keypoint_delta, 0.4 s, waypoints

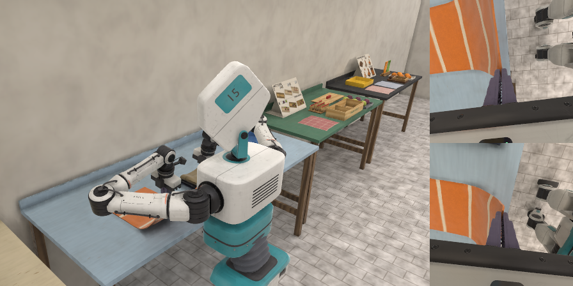R -36 877 1489, -14 99 1, 77 12 -63, 3. L -181 877 1307, -4 99 14, 77 12 -62, 3. Base. Camera 1880, 1 41 91, 100 -3 0

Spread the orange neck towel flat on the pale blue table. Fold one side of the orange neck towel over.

R515483488494499505501501500 L515483489499500498492498503 B500500500
